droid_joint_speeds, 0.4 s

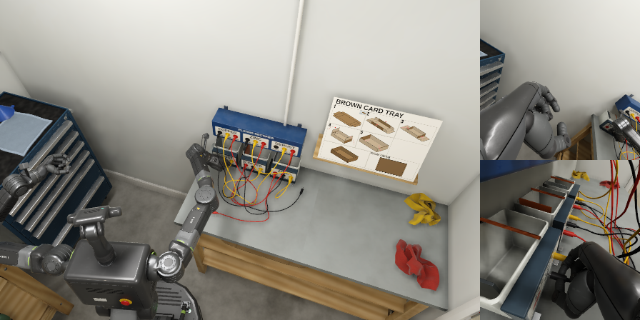R joints 97 22 -99 45 53 -93 141, 707 -353 42, 41 -13 -90, -30 -96 0, 0, tips 16 36 106, 19 56 108, 6 45 63, -10 43 56, -22 42 51. L joints 146 89 -97 123 103 -54 86, 426 260 372, 30 -85 -42, -94 -34 0, 10, tips 17 -29 106, 18 -65 108, 6 -43 74, -10 -40 66, -21 -39 60. Torso joints 200. Base. Camera -404 -536 1602, 59 5 -81, 7 -100 -1

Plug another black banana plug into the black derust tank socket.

[-0.03, -0.15, 0.02, -0.35, -0.01, 0.12, -0.16, 1.00, 0.000, 0.000, 0.000, 0.000, 0.000, 0.000, 0.000, 0.000, 0.000, 0.000, 0.000, 0.000, 0.000, 0.000, 0.000, 0.00, 0.00, 0.00, 0.00, 0.00, 0.00, 0.00, 0.90, 0.000, 0.000, 0.000, 0.000, 0.000, 0.000, 0.000, 0.000, 0.000, 0.000, 0.000, 0.000, 0.000, 0.000, 0.000, 0.000, 0.000, 0.000, 0.000]
